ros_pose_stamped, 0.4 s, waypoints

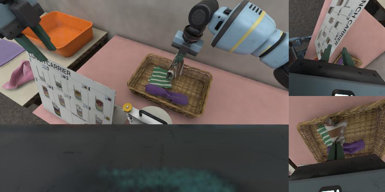R 573 -160 965, 6 13 -99, -43 -89 -14, 3. L 417 276 1141, 0 1 -100, 99 -16 0, 35. Base. Head 0 60. Camera 151 0 1353, 50 0 -87, 0 -100 0
right_pose: {position: {x: 0.5726, y: -0.1604, z: 0.9648}, orientation: {x: -0.972, y: 0.224, z: -0.015, w: 0.069}}
right_gripper: {position: 0.0030}
left_pose: {position: {x: 0.4169, y: 0.2764, z: 1.1411}, orientation: {x: -0.761, y: -0.649, z: -0.004, w: 0.002}}
left_gripper: {position: 0.0346}
base: {forward: 0.0000, left: 0.0000, turn_left: 0.000}
head: {pan: 0.002, tilt: 1.048}

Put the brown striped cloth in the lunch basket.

right_pose: {position: {x: 0.5817, y: -0.1424, z: 0.9424}, orientation: {x: -0.968, y: 0.223, z: -0.024, w: 0.110}}
right_gripper: {position: 0.0034}
left_pose: {position: {x: 0.4167, y: 0.2764, z: 1.1415}, orientation: {x: -0.761, y: -0.649, z: -0.004, w: 0.002}}
base: {forward: 0.0000, left: -0.0001, turn_left: 0.000}
